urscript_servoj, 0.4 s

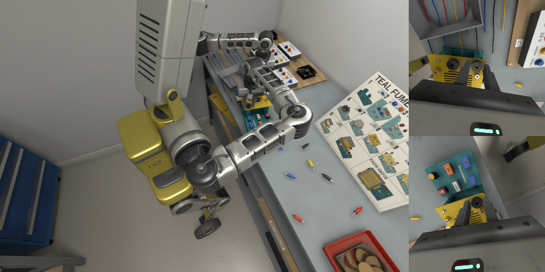R joints 97 4 -95 85 97 -86 18, 413 57 954, 0 0 -100, -88 47 0, 30. L joints 90 28 -87 69 89 -93 -77, 553 167 955, 0 0 -100, 88 -47 0, 30. Torso joints 393. Base. Camera -1 -421 1640, 18 53 -83, 88 -47 -10
servoj([1.6851, 0.0694, -1.6535, 1.4852, 1.6899, -1.5075, 0.3217]) # right
rq_move(186) # right
servoj([1.5714, 0.4818, -1.5107, 1.2020, 1.5514, -1.6238, -1.3366]) # left
rq_move(186) # left
set_torso([0.393])
set_base([0.000, 0.000, 0.0000])

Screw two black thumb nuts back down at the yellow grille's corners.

servoj([1.6663, 0.0719, -1.6348, 1.4873, 1.6686, -1.5209, -0.5732]) # right
servoj([1.5605, 0.4823, -1.4970, 1.2069, 1.5353, -1.6286, -0.4360]) # left
set_torso([0.394])
set_base([0.000, 0.000, 0.0001])
